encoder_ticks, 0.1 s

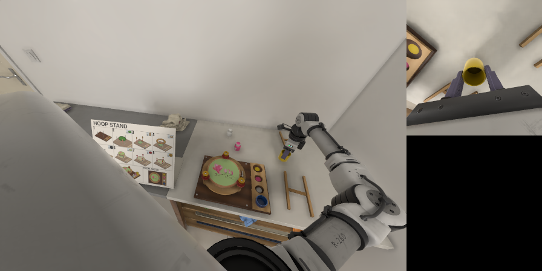R joints 35 86 -89 67 86 -89 -53, 880 -15 76, 1 -1 -100, 100 -8 1, 47. Torso joints 649. Base. Camera 236 51 646, 58 45 -68, 61 -79 0
2444,3029,1034,2812,3021,1033,1445,47,649,0,0,2048

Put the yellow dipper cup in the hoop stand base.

2486,3032,1044,2949,3024,1011,1538,37,649,0,0,2048
